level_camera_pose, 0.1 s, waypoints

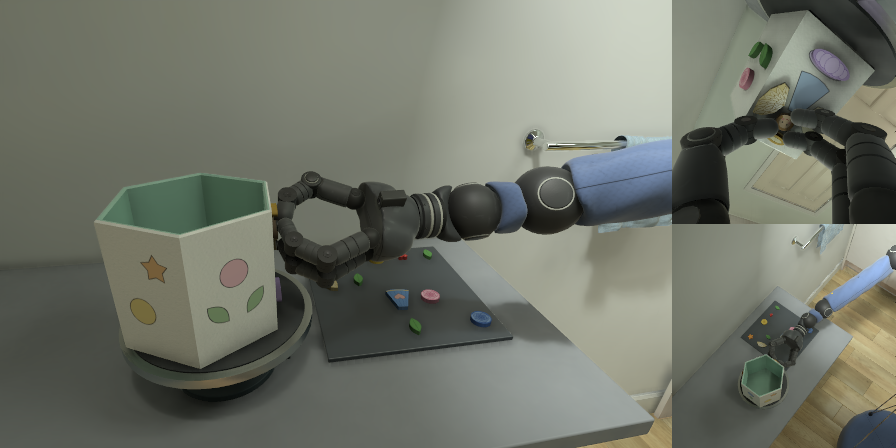R -66 203 430, -97 0 -23, 20 50 -84, 9, tips 0 -18 159, 15 17 161, -15 10 160. Camera 408, 1 42 91, 100 -2 0
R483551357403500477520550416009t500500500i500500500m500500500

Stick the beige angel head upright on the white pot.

R483551357402500478519551416007m500499500
